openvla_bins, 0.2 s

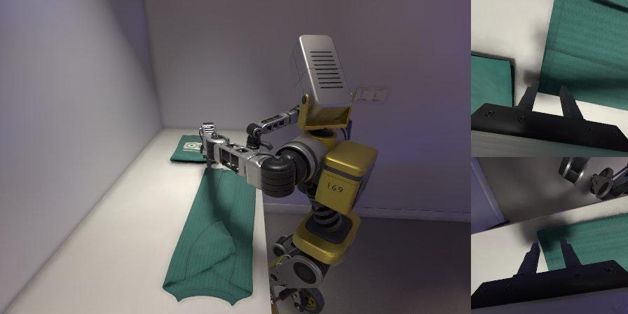R 87 55 1186, -2 86 50, -6 50 -86, 40. L -135 44 1197, -2 86 50, -7 50 -86, 42. Base. Camera 685, 2 -87 -50

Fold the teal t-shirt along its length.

126 135 129 126 128 129 93 129 134 131 126 126 127 97 128 128 128
